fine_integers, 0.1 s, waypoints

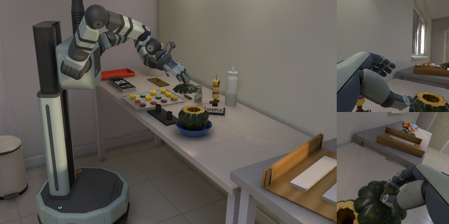R 564 -254 280, 43 30 -85, 57 -82 0, 9, tips 13 28 104, 20 49 105, 6 50 105, -8 36 47. L 515 49 239, 23 -90 -36, -85 0 -52, 62, tips 12 -2 104, 18 -77 105, 3 -76 105, -10 -77 102. Base. Camera 518 -1785 747, -2 93 -37, 100 2 1
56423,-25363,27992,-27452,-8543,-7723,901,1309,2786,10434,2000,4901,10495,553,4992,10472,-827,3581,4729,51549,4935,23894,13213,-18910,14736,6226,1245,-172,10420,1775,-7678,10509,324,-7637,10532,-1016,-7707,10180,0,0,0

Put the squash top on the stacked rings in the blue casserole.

56722,-24730,26290,-27372,-8723,-7685,0,1398,3886,10042,1906,4434,10331,485,4423,10216,-825,3558,4746,51542,4962,23911,13201,-18957,14717,6276,1251,-183,10372,1814,-7700,10478,325,-7668,10469,-1011,-7712,10175,-18,2,-15
